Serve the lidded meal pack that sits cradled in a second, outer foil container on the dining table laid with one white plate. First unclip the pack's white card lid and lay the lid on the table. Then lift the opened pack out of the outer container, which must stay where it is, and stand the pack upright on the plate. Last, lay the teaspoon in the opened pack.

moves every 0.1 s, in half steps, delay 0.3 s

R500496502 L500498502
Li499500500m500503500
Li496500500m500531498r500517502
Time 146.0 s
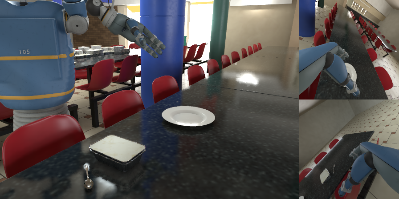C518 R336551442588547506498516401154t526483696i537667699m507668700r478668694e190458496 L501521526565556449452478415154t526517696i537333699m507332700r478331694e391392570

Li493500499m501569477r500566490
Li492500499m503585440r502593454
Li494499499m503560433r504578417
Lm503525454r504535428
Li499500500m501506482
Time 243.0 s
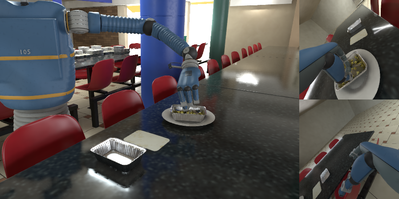C518 R336551442588548506498516401154t526483696i537667699m507668700r478668694e190458497 L547603523514598488526508596000t530436676i533415679m511429605r481432593e496501646

hold
hold
hold
hold
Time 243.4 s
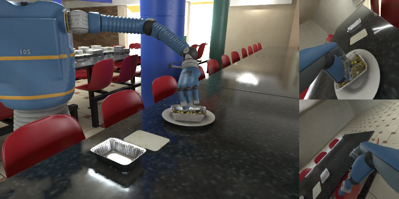C518 R336551442588548506498516401154t526483696i537667699m507668700r478668694e190458497 L547603523514598488526508596000t530436676i533415679m511429605r481432593e496501646

hold
hold
hold
hold
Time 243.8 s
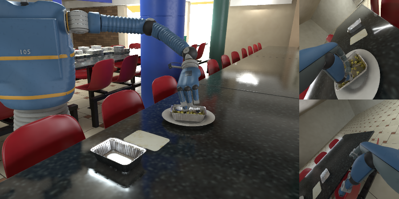C518 R336551442588548506498516401154t526483696i537667699m507668700r478668694e190458497 L547603523514598488526508596000t530436676i533415679m511429605r481432593e496501646

hold
hold
hold
hold
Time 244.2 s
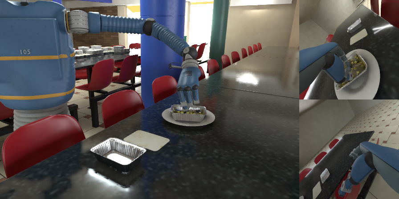C518 R336551442588548506498516401154t526483696i537667699m507668700r478668694e190458497 L547603523514598488526508596000t530436676i533415679m511429605r481432593e496501646

hold
hold
hold
hold
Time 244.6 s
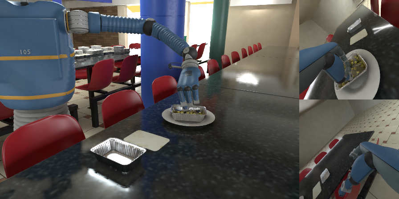C518 R336551442588548506498516401154t526483696i537667699m507668700r478668694e190458497 L547603523514598488526508596000t530436676i533415679m511429605r481432593e496501646

Lt500498499i500502498
Lt500504500i500496499m499500503r501502505
Lt500510501i499489500m499500507r501503510
Lt500512501i498487501m499501513r501503511
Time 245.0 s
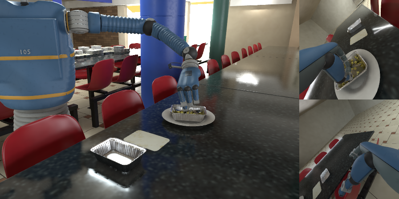C518 R336551442588548506498516401154t526483696i537667699m507668700r478668694e190458497 L547603523514598488526508596000t530436676i533415679m511429605r481432593e496501646

Lt500511501m500501511r500501508
Lt500507501i499495500m500502506
Lt500505501m500500503
Lt501503500r500500501
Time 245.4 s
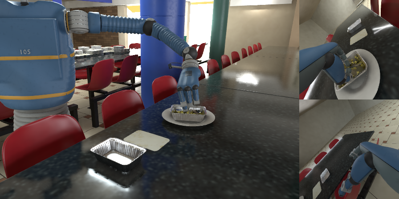C518 R336551442588548506498516401154t526483696i537667699m507668700r478668694e190458497 L547603523514598488526507596001t529444676i533405678m511430612r482435602e496501646

Li500499500m500499501
hold
Lt500499500
hold
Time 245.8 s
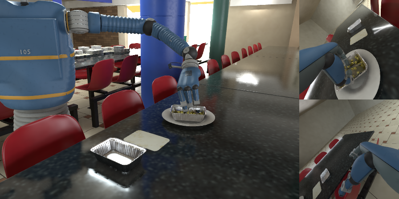C518 R336551442588548506498516401154t526483696i537667699m507668700r478668694e190458497 L547603523514598489526507596010t529451676i532400678m511431619r482435606e496501646

Lt500499500
Lt500499500i499501500
L496492502t500499500
L496480502t501498500
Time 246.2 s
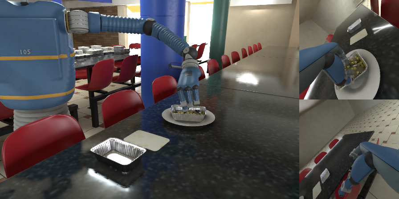C518 R336551442588548506498516401154t526483696i537667699m507668700r478668694e190458497 L547603523514598489526507596010t529451676i532400678m511430620r482436607e496501646

L496468500
L496458500t500499500
L494444501i500501500
L490426505
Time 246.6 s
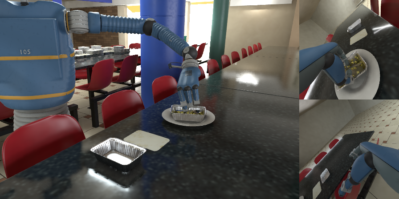C518 R336551442588548506498516401154t526483696i537667699m507668700r478668694e190458497 L547603524514598489526507596008t529450676i532401678m511430620r482436607e496501647

L477408512500500496500
L452398528497498488500
L425400543494494476500
L404406555491492471500
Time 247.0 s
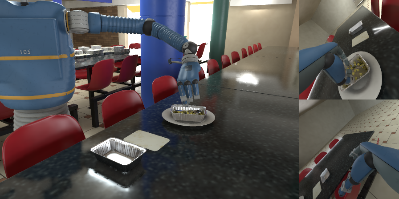C518 R336551442588548506498516401154t526483696i537667699m507668700r478668694e190458497 L546596524515598488526508596007t530448676i532401678m511430620r482436607e495502649

L395412559489494467500e431500625
L393418560489494469500e430494613
L402430553490496473500
L419446543492496479500
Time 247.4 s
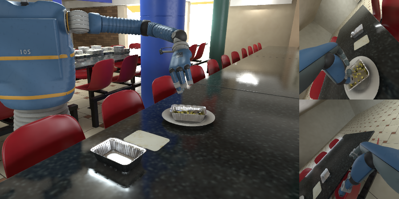C518 R336551442588547507498517401154t526483696i537667699m507668700r478668694e189458497 L537578529526596486523507597007t530448676i532401678m511430620r482436607e488503666

L444462529495500486500
L469480515
L487492507
hold
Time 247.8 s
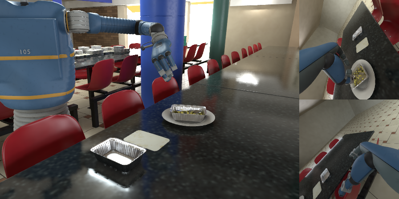C518 R336551443588547506498517401154t526483696i537667699m507668700r478668694e190458496 L522566538544588482521510597007t530448676i532401678m511430620r482436607e475503685

hold
hold
hold
hold
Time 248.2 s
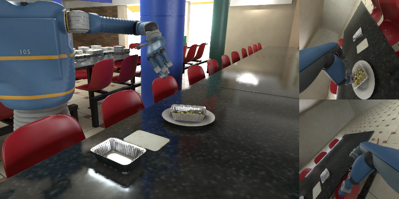C518 R336551442588548506498517401154t526483696i537667699m507668700r478668694e190458496 L519563540547586481521510597007t530448676i532401678m511430620r482436607e472504689

hold
L496496498
hold
hold
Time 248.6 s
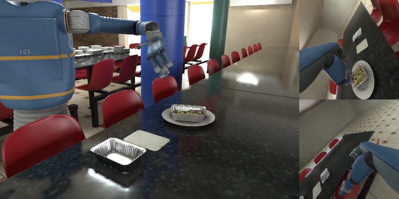C518 R336551442588548506498516401154t526483696i537667699m507668700r478668694e190458496 L519563540546587481522510597007t530448676i532401678m511430620r482436607e472504689

hold
hold
hold
hold
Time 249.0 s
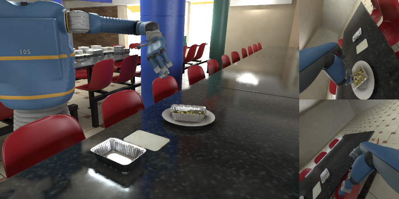C518 R336551442588548506498516401154t526483696i537667699m507668700r478668694e190458496 L519563540546587481522510597007t530448676i532401678m511430620r482436607e473504688

hold
hold
hold
hold
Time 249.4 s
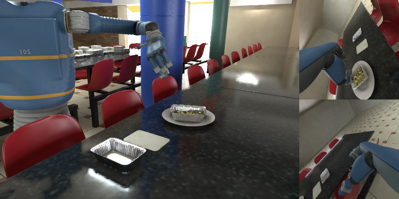C518 R336551442588548506498516401154t526483696i537667699m507668700r478668694e190458496 L518563540546587481522510597007t530448676i532401678m511430620r482436607e473504688

hold
hold
hold
hold
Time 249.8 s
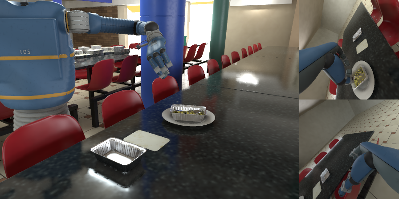C518 R336551442588548506498516401154t526483696i537667699m507668700r478668694e190458496 L519563540546587481522510597007t530448676i532401678m511430620r482436607e473504688

hold
hold
hold
hold
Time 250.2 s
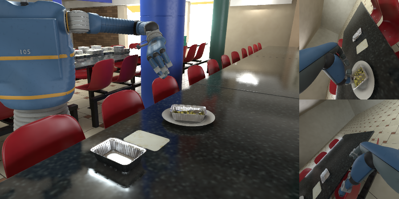C518 R336551442588548506498516401154t526483696i537667699m507668700r478668694e190458496 L519563540546587481522510597007t530448676i532401678m511430620r482436607e473504688

hold
hold
hold
hold
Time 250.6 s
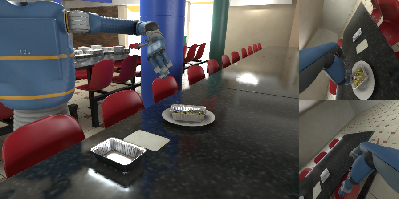C518 R336551442588548506498516401154t526483696i537667699m507668700r478668694e190458496 L519563540546587481522510597007t530448676i532401678m511430620r482436607e473504688

hold
hold
hold
hold
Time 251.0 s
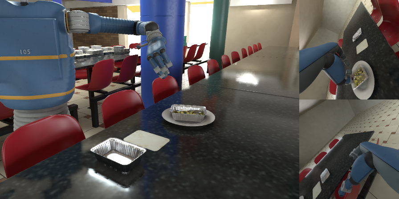C518 R336551442588548506498516401154t526483696i537667699m507668700r478668694e190458496 L519563540546587481522510597007t530448676i532401678m511430620r482436607e473504688

hold
hold
hold
hold
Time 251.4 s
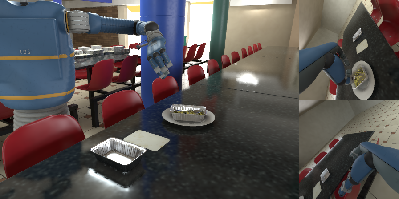C518 R336551442588548506498516401154t526483696i537667699m507668700r478668694e190458496 L519563540546587481522510597007t530448676i532401678m511430620r482436607e473504688

hold
hold
hold
hold
